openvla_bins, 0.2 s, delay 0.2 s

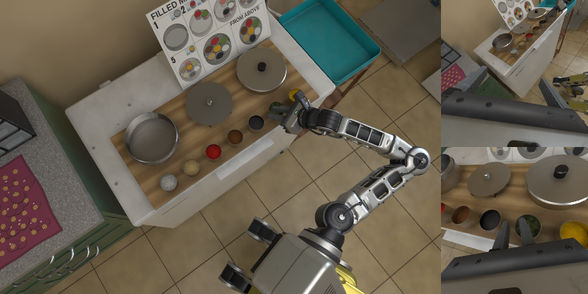R 184 -118 1037, -62 -20 75, 54 -81 23, 22. L -178 387 671, 4 -67 74, 85 41 33, 110. Base. Camera 1888, 0 -28 -96

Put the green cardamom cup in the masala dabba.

128 128 130 128 128 128 50 128 128 128 128 128 128 255 128 128 128
